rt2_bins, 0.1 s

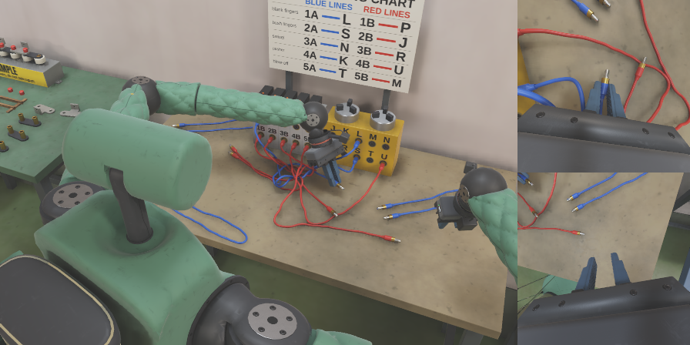R 678 -327 179, 32 27 -91, 64 -76 0, 27. L 780 46 47, -10 -48 -87, -98 19 0, 12. Base. Camera -257 -527 1076, 58 49 -65, 62 -78 -3

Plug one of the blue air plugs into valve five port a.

0 128 128 128 128 128 128 192 128 125 129 126 128 130 255 128 128 128
